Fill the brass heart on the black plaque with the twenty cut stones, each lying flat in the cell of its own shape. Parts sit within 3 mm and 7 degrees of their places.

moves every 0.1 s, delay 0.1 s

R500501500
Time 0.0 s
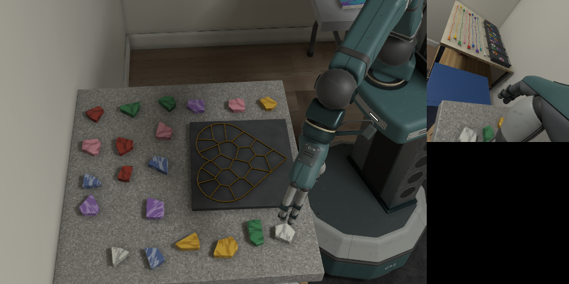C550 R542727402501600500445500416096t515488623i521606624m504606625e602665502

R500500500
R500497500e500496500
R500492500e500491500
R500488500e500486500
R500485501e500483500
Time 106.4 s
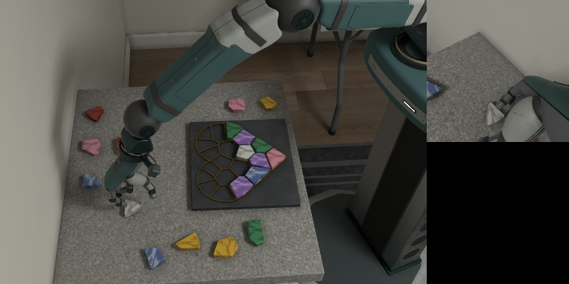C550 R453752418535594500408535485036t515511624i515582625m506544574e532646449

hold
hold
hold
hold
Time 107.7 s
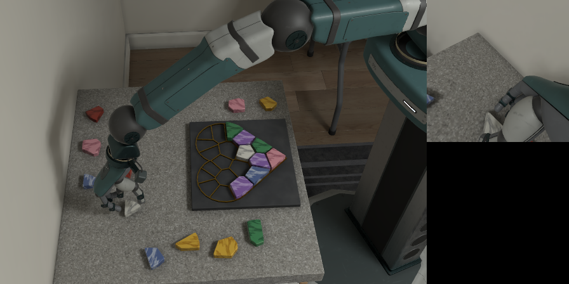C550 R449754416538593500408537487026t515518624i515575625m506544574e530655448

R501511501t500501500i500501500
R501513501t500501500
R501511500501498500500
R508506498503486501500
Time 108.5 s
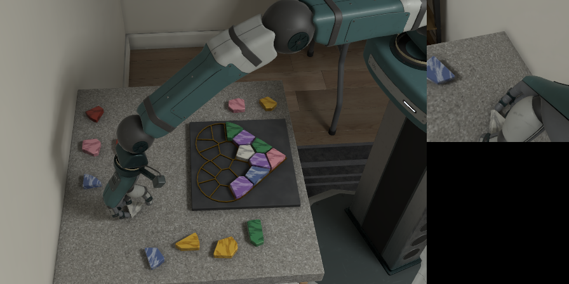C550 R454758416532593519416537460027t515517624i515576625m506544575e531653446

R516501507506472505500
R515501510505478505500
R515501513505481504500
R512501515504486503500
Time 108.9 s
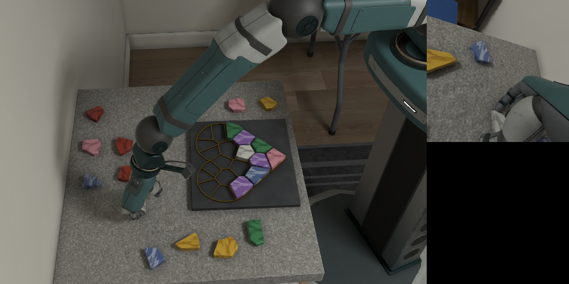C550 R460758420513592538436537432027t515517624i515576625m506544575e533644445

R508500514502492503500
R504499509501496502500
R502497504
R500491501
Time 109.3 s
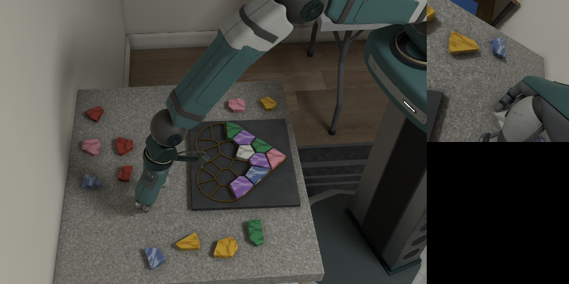C550 R464758425503590543445537425027t515517624i515576625m506544575e535638447

R499487500499502500500
R495491500496508504500
R490498500491514508500
R486503499486521512500
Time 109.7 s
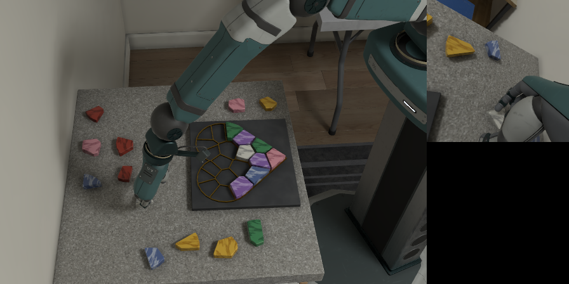C550 R463754425502591541441534427027t515517624i515576625m506544575e536634448

R484503499483525513500
R486504500483523511500
R489505500485518509500
R494504500491511505500
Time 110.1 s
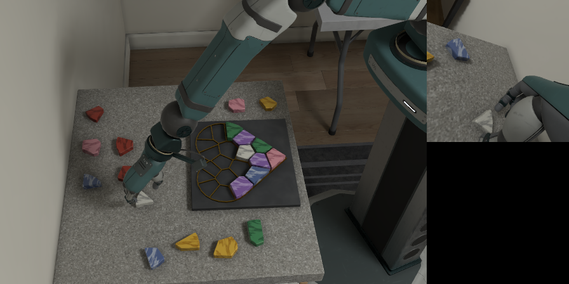C550 R457755424497598520417508445027t515517624i515576625m506544575e535634450

hold
hold
hold
R500507501499501500500t500505500i500495500
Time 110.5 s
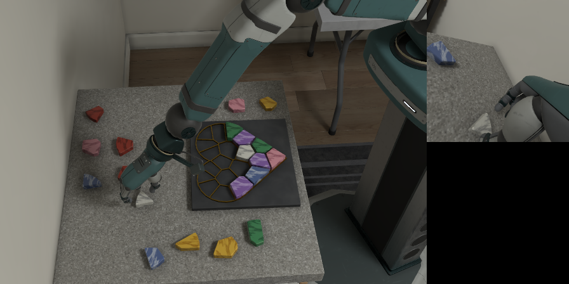C550 R455755424494599513412501453027t515517624i515576625m506544575e535635450

R500513501498502500500
R500515501t500505500i500495500
R500512501t500504500i500495500
R500507500500500500500t500504500i500495500
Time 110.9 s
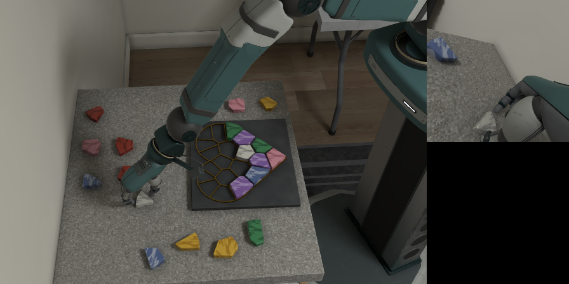C550 R455759424494599511411500455021t515522624i515572625m506543575e534637450

R500503500t500504500i500495500
Rt500501500i500499500
Rt501504499i501495499m500500498
R500500500t501508498i501491498m500500497
R500498500t501509498m500500497
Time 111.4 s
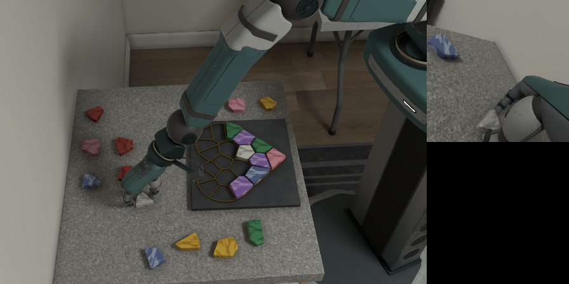C550 R455761424494599511411500455018t515524625i515569626m506544574e533639450

R500492500t501510498i501490498m500500497
R502486501m500500497
R513483505501499499500t501510498m500500497
R526484511503498497500t501511498m500500497
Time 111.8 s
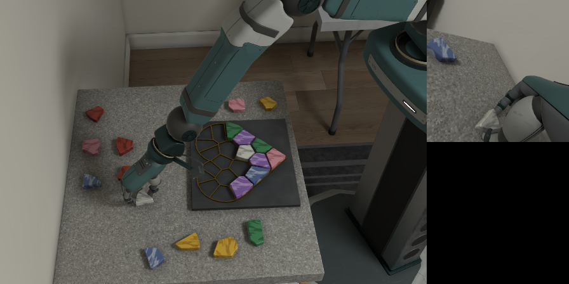C550 R456757424494599511411500455016t515525624i516567625m506544570e534636450

R539483517504498495500i501490498m500500497
R547485520504497494500m500500497
R551491522505497494500i501489497m500500497
R551498522505497493500
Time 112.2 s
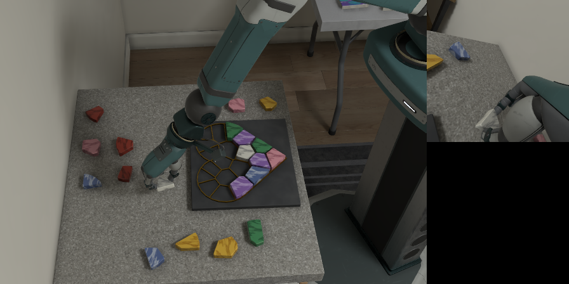C550 R470750430499599516412507452016t515525624i515568626m506544567e540622453

R544506519504497494500m500500497
R534510515503498495500
R519508509
R507504503m500501499
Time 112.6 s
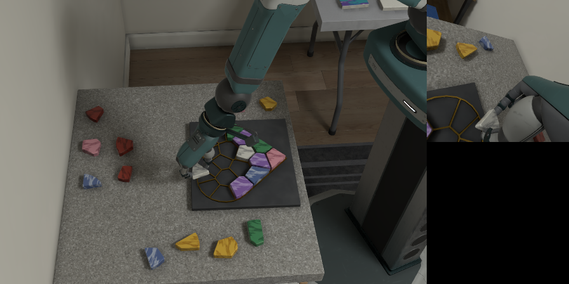C550 R489751438505598521415516449016t515525624i515567625m506544564e544615455

R501502501
hold
hold
R500503501501499500500
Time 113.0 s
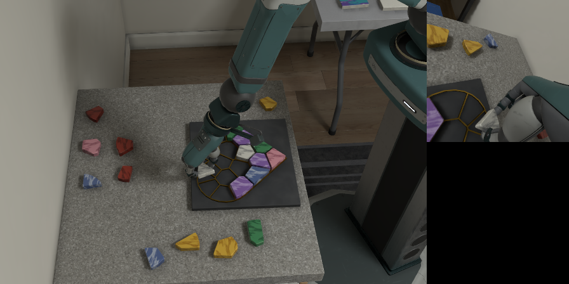C550 R491752439506597522415517449016t515525624i515567625m506545562e544615455

R500506501501498500500
R500508501
R500509501
R500508500
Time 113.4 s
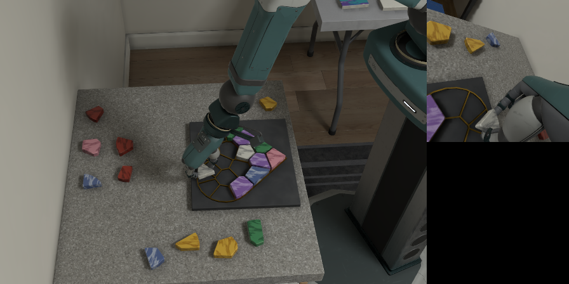C550 R491754439506597523416517448016t515525624i515567625m506545562e543617455

R500507500
R500505500
R500504500
R500503500499499504500
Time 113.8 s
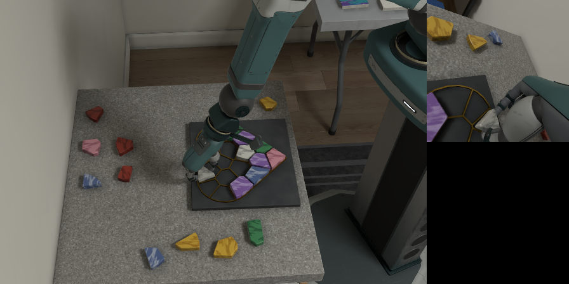C550 R491756439506597523416518448016t515525624i515567625m506545562e542619455

R501503500498499507500
hold
R501502500499500502500t500511498
hold
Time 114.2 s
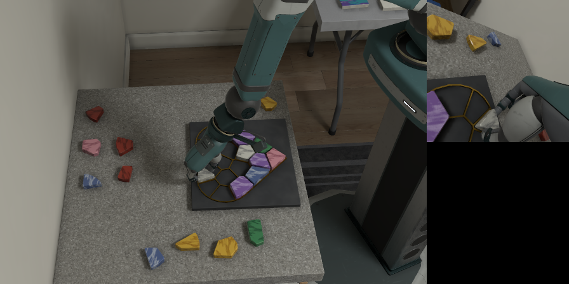C550 R491757439500598522416511447016t515525624i515567625m506545562e542619454

hold
Rt500508498i501493498
R500500500t500503499i500498499
R500499500t500499500i500501500
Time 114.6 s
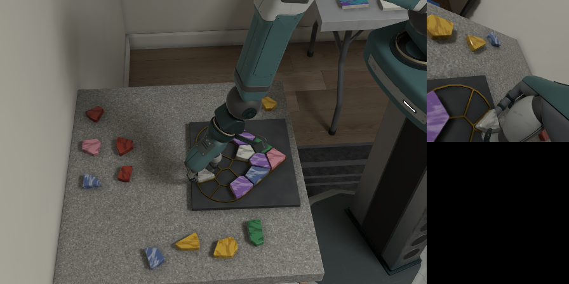C550 R491757439499598521416511447016t515525625i515567625m506545562e542619454

R500497501t500497500i500503500
R500493501t500495500i500505500
R500488500t500495500i500506500m500499505
R500485500t500497500i500504500m500499506
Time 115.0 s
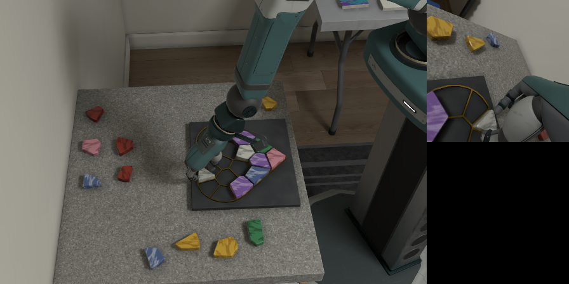C550 R491755439499598521416511447021t515522625i515570625m506545562e543618455

R500485500m500501507
R500491500m500500506
R500497500m500500506
hold
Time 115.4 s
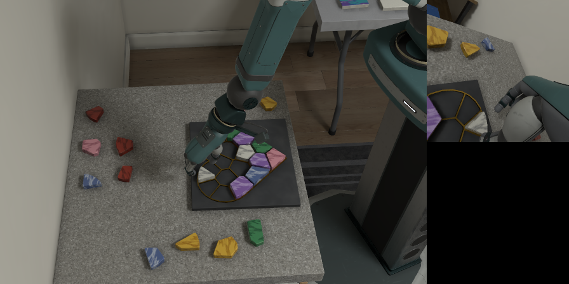C550 R491749439499598521416511447025t515519624i515574625m506544570e546613456

hold
R509502511499505497500t500495500i500505500
R519502523498510494500
R528501535498514491500
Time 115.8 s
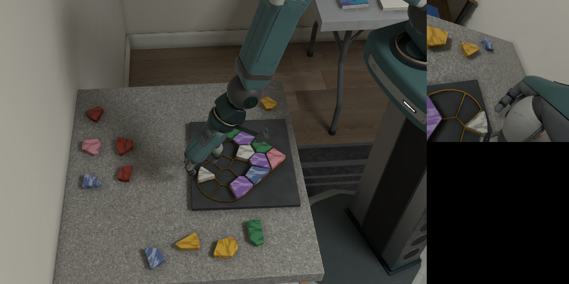C550 R492749441501598521415512449026t515518624i515575625m506544574e546613456

R533501541497518489500
R536503545497521489500t501500500
R536503546497522490500
R537502546497522490500
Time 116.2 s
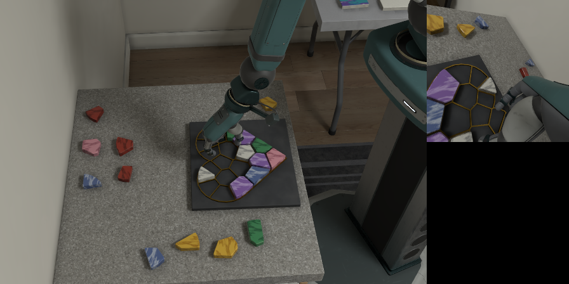C550 R506750456519597514407522471032t515514624i515579625m506544574e548608464

R536502545497523490500
R532502540498521491500
R525502533498517493500
R514502520499509496500
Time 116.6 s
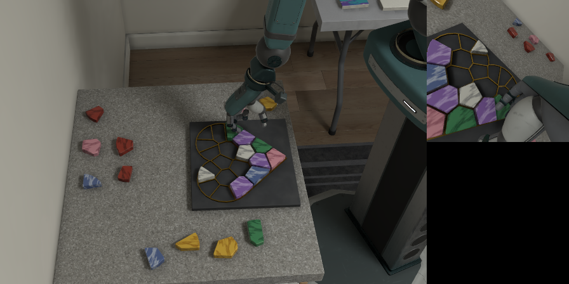C550 R522750472534594501406534500032t515515624i515579625m506544574e550605475

hold
R501501503
R500501502500500500500
R500502501
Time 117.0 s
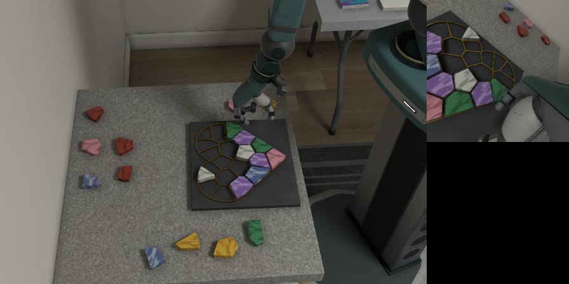C550 R526750477537593497408538507032t515515624i515579625m506544574e551605479

R500507501
R500511501
R500511501
R499508500
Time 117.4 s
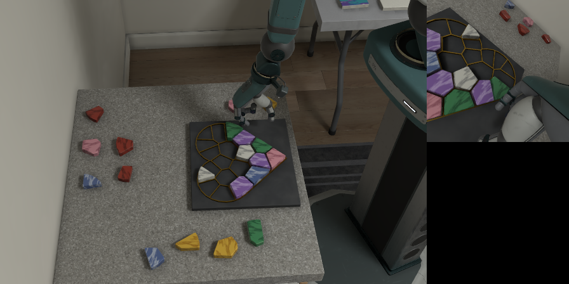C550 R526752477538593497408538508032t515515624i515579625m506544574e549607479

R498504499
R497502498
R497501498
R497501498500499500500
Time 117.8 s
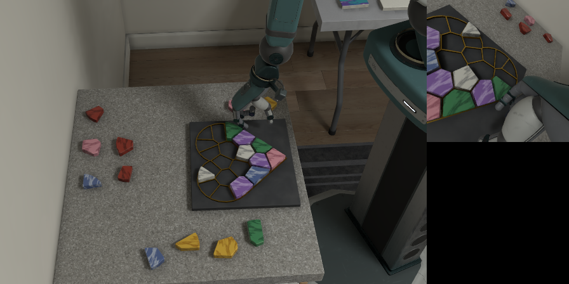C550 R525754477537593497408538507032t515515624i515579625m506544574e548608479

hold
R498501499
hold
hold
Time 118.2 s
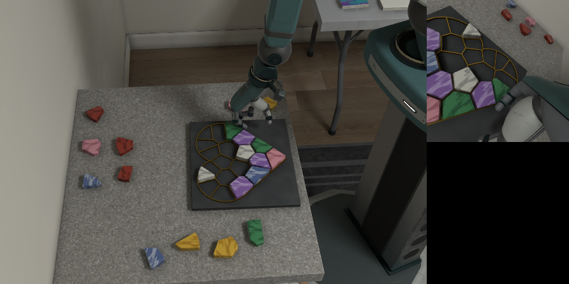C550 R524754477538593497408538507031t515515624i515578625m506544574e547609479

R500499499i501503501
R500496500
R501486500i501503501
R502478501i500501500
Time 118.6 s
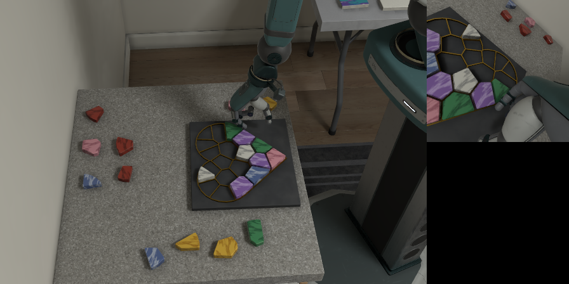C550 R524753477537593497408538507032t515515624i515579626m506544574e548608479

R502483501i500499500
hold
hold
hold
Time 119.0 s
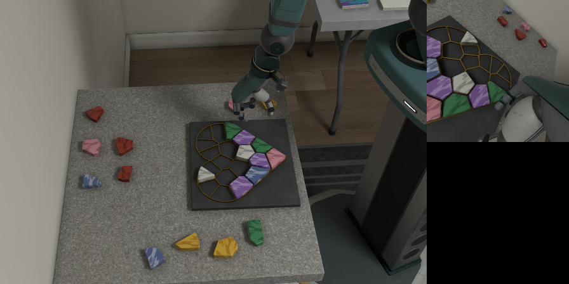C550 R525747477537593497407537507032t515515624i515580626m506544574e554602479

R491503488500497500500i500500499
R482506475500493500500
R476508469500491500500
R478508471500492500500
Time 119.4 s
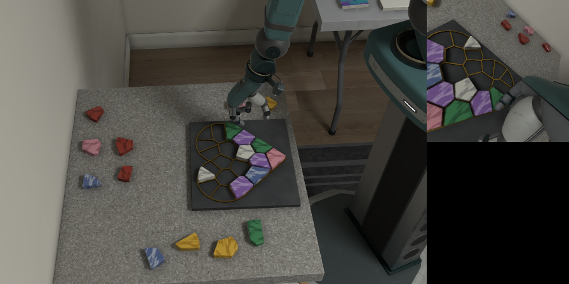C550 R521748473537593499407537502032t515515624i516579625m506544574e552604475

R486505481500495500500
hold
hold
hold
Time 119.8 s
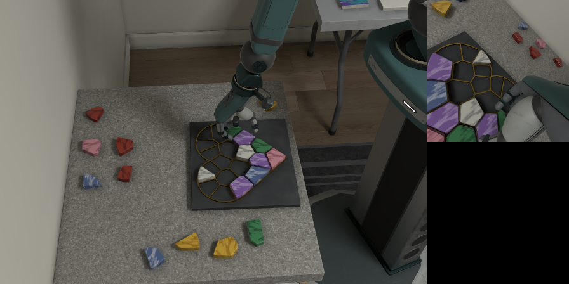C550 R515749465538593502408538495032t515515624i516579625m506544574e549607471

hold
R500507500
R500513500
R500512500
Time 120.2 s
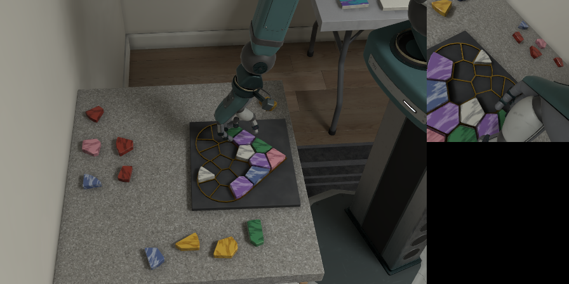C550 R515751465538593502408538495032t515515624i516579625m506544574e548607470

R500508500
R501504501
R501502503500501501500
R500501504
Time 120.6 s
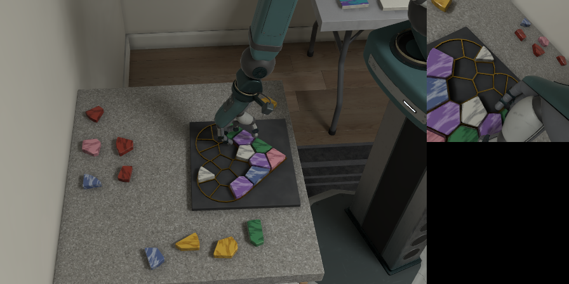C550 R515754465538593502408538495032t515515624i516579625m506544574e546610470

R500501504500501500500
R500501503
R500501503
hold
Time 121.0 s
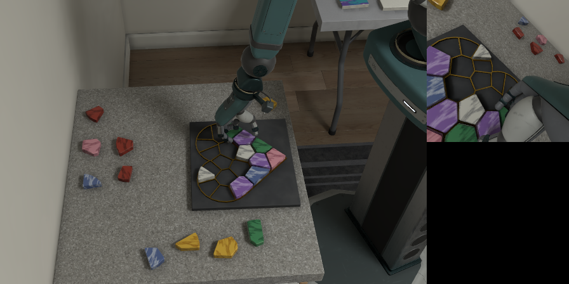C550 R515754466537593501407537496032t515515624i516579625m506544574e546610471

hold
R500499499
R500495499
R500485498
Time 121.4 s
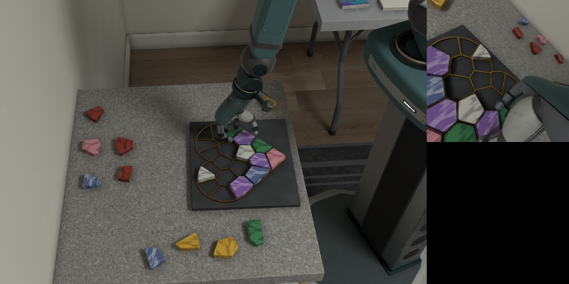C550 R515753466537593502407537496032t515515624i516579625m506544574e546610472

R500478498
R501483499
hold
hold
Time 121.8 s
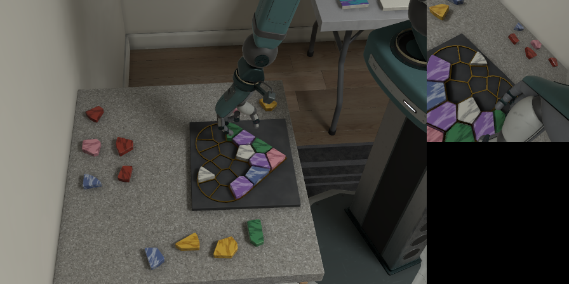C550 R515746466537593501407537496032t515515624i516579625m506544574e551604471

hold
R499509497500499500500
R499515495500498500500
R499512496
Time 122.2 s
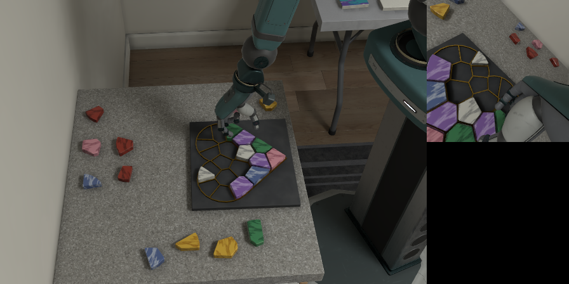C550 R515748465537593502407537495032t515515624i516579625m506544574e551605471

R499505498
hold
hold
R500507501
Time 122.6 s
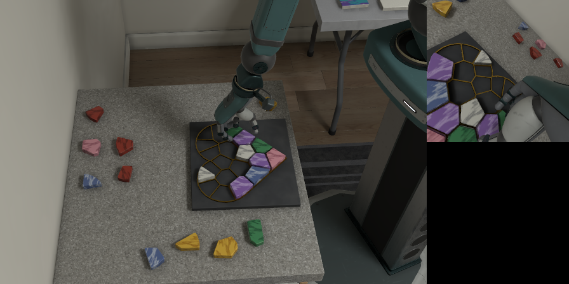C550 R515750464537593502407537495032t515515624i516579625m506544574e548607470

R500512501
R500511500
R500507500
R500504502
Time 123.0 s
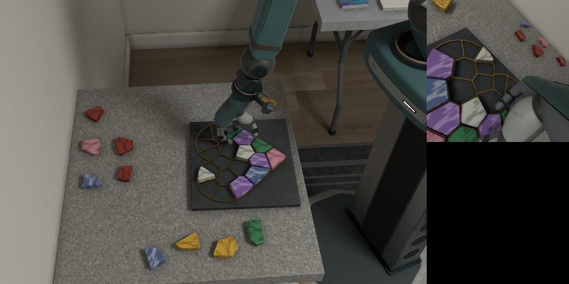C550 R515753465538593502407538495032t515515624i516579625m506544574e546610470

R501502504500501500500
R501501504
R501501503500501500500
R500501503
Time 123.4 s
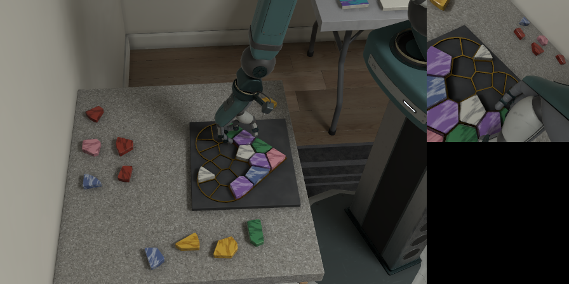C550 R515754466538593502407538496032t515515624i516579625m506544574e546610471

hold
hold
hold
R500499500
R500496499
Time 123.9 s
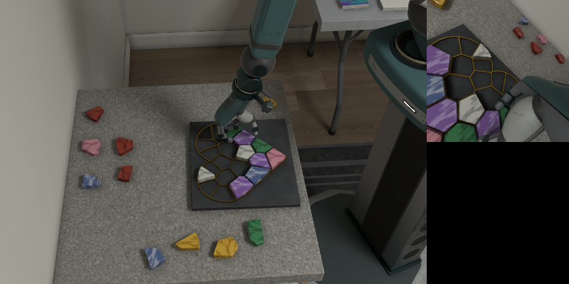C550 R515754466537593502407538496032t515515624i516579625m506544574e546610471

R500486498
R500478498
R500483499
hold
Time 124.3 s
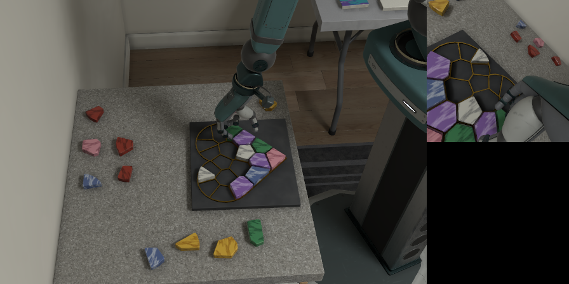C550 R515748466537593502407537496032t515515624i516579625m506544574e550606471

R500501500
hold
R498501500t500498500i500502500
R484502500500501503500
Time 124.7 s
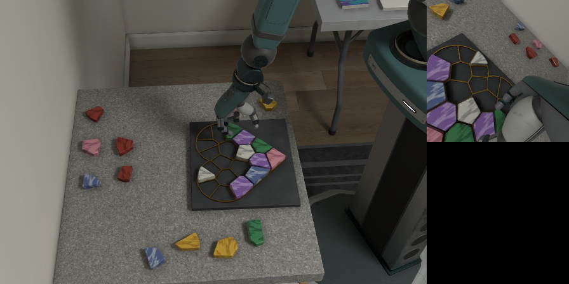C550 R515747466537593502407538496032t515515624i516579625m506544574e551605471

R466505500499502505500
R449508501499504508500
R439509501498504509500t500499500
R434508501498505510500
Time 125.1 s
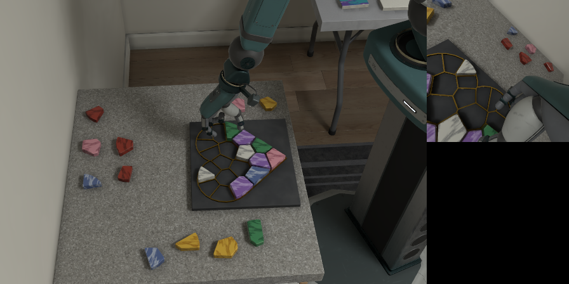C550 R502748466532595500405532498035t515513624i516581625m506544574e547609472

R433508501498505511500
R433509502498504511500
R434509502498504511500
R434509502498504512500
